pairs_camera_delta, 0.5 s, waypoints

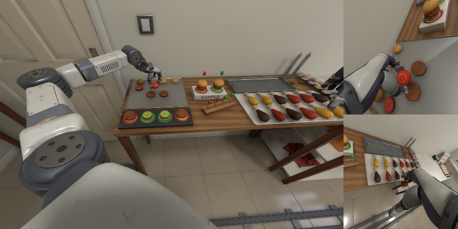R 460 -59 342, 0 68 73, 61 -58 54, 96, tips 15 -12 123, 21 106 124, 4 106 125, -13 107 122, -28 104 102. L -100 -185 723, 0 68 74, -66 55 -51, 46, tips 15 -12 124, 24 -73 125, 6 -74 125, -10 -41 61, -21 -40 55. Base. Head 38 47. Camera 474, 0 -68 -73

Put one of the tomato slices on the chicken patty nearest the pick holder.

R: position x=+0 y=+0 z=+0 | L: position x=+77 y=+64 z=-86 rotation rx=-0.2 ry=+0.1 rz=+0.0 grip=-16 thumb thumb_x=+1 thumb_y=-5 thumb_z=-1 index index_x=+0 index_y=+3 index_z=+0 middle middle_x=+0 middle_y=+3 middle_z=-1 ring ring_x=+0 ring_y=-1 ring_z=-2 little little_x=+1 little_y=+0 little_z=+0 | base forward=+0 left=+0 turn_left=+0.0
